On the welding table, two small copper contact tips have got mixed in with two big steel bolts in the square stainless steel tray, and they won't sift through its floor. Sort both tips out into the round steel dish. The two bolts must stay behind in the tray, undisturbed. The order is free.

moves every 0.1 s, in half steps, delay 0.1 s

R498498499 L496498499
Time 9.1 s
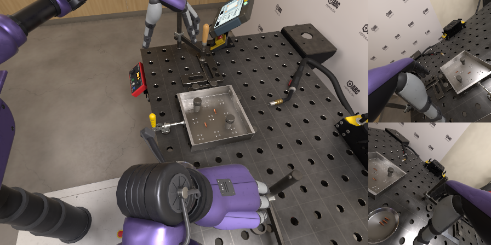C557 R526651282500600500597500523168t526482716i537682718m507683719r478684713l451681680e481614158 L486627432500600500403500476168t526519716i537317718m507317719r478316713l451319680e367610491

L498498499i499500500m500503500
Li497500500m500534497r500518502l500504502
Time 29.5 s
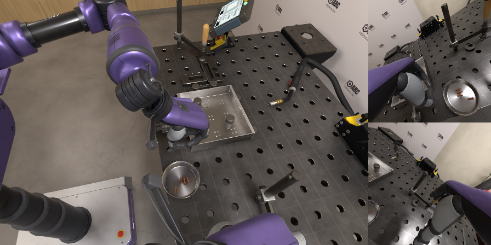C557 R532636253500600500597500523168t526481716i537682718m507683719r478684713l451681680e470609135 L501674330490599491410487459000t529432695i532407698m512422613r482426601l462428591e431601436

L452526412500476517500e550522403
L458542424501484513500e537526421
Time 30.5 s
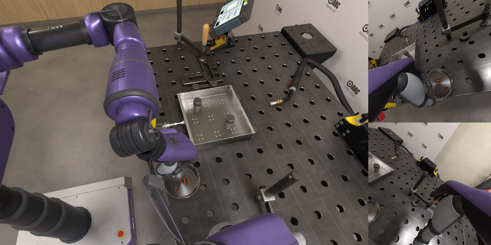C557 R532636253500600500597500523168t526481716i537682718m507683719r478684713l451681680e470608135 L491688313481598488419478446000t529432695i532407698m512422613r482426601l462428591e439602418

hold
L497514498498500499500
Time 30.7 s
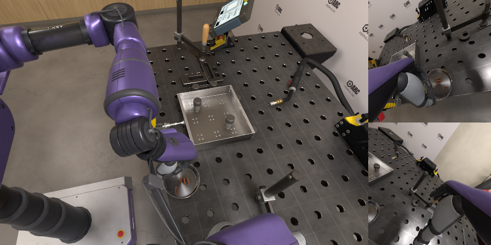C557 R532636253500600500597500523168t526481716i537682718m507683719r478684713l451681680e470608135 L491688313481598488419478446000t529432695i532407698m512422613r482426601l462428591e439602418

L497530498
L496544499
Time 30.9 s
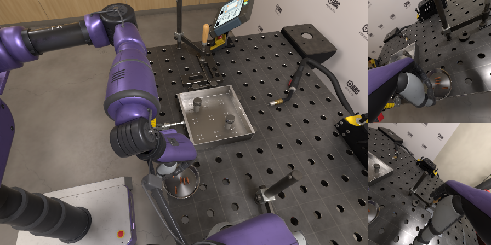C557 R532636253500600500597500523168t526481716i537682718m507683719r478684713l451681680e470608135 L491692313481597488419478446000t529432695i532407698m512422613r482426601l462428591e439605418

L497544500
L498536499
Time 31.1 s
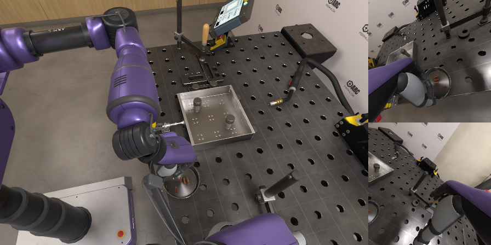C557 R532636253500600500597500523168t526481716i537682718m507683719r478684713l451681680e470608135 L491697313481597488419478446000t529432695i532407698m512422613r482426601l462428591e439608418

L498522499t501497499i500502499
L498508499t500499500i500501500
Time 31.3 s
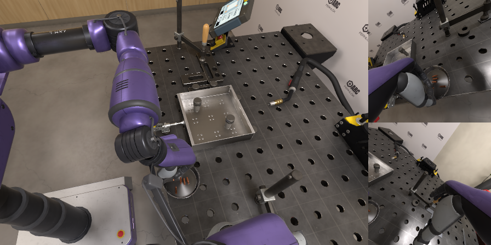C557 R532636253500600500597500523168t526481716i537682718m507683719r478684713l451681680e470608135 L491700313481597488419478446000t529432695i532407698m512422613r482426601l462428591e439610418

Lt500501500i500499500l500500501
Lt500502500i500498500l500500501
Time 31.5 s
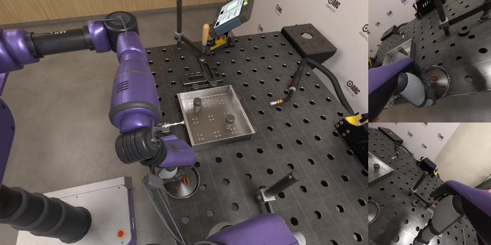C557 R532636253500600500597500523168t526481716i537682718m507683719r478684713l451681680e470608135 L491700313481597488419478446000t529432696i532407698m512422613r482426601l462428591e439610418

Lt500504500i499496500l501500500
L497500500t500506500i499492500m500500504r500501503l501501503
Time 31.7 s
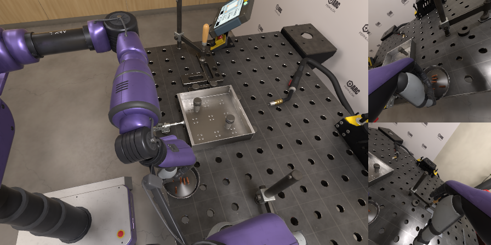C557 R532636253500600500597500523168t526481716i537682718m507683719r478684713l451681680e470608135 L491700313482598488419478446000t529434696i532405698m512422613r482426601l462428592e439610418

Lt500504500r500500506l500500505
Lm499502512r500502506l501503508
